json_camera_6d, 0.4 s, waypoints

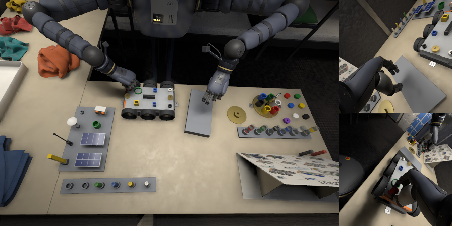R -198 -132 793, -7 47 88, 100 4 6, 7, tips 14 31 124, 16 61 125, 7 45 63, -10 43 57, -22 42 51. L 176 -75 739, -7 46 88, 41 -79 45, 32, tips 15 -23 124, 24 -70 125, 6 -70 125, -10 -40 66, -21 -39 60. Base. Camera 744, 6 -46 -89
{"right": {"position": [-0.198, -0.132, 0.793], "rotation": [0.003, -0.881, 0.473, 0.997, 0.037, 0.062], "gripper": 0.007, "thumb": [0.014, 0.031, 0.124], "index": [0.016, 0.061, 0.125], "middle": [0.007, 0.045, 0.063], "ring": [-0.010, 0.043, 0.057], "little": [-0.022, 0.042, 0.051]}, "left": {"position": [0.176, -0.075, 0.739], "rotation": [-0.907, -0.398, 0.136, 0.415, -0.793, 0.446], "gripper": 0.032, "thumb": [0.015, -0.023, 0.124], "index": [0.024, -0.070, 0.125], "middle": [0.006, -0.070, 0.125], "ring": [-0.010, -0.040, 0.066], "little": [-0.021, -0.039, 0.060]}, "base": [0.000, 0.000, 0.000]}

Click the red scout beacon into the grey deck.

{"right": {"position": [-0.200, -0.122, 0.812], "rotation": [0.002, -0.887, 0.462, 0.998, 0.034, 0.060], "gripper": 0.000, "thumb": [0.020, 0.068, 0.106], "index": [0.023, 0.025, 0.105], "middle": [0.007, 0.045, 0.063], "ring": [-0.010, 0.043, 0.057], "little": [-0.022, 0.041, 0.051]}, "left": {"position": [0.175, -0.073, 0.739], "rotation": [-0.904, -0.403, 0.141, 0.422, -0.794, 0.438], "gripper": 0.032, "thumb": [0.015, -0.023, 0.124], "index": [0.024, -0.070, 0.125], "middle": [0.006, -0.069, 0.125], "ring": [-0.010, -0.040, 0.066], "little": [-0.021, -0.039, 0.060]}, "base": [0.000, 0.000, 0.000]}
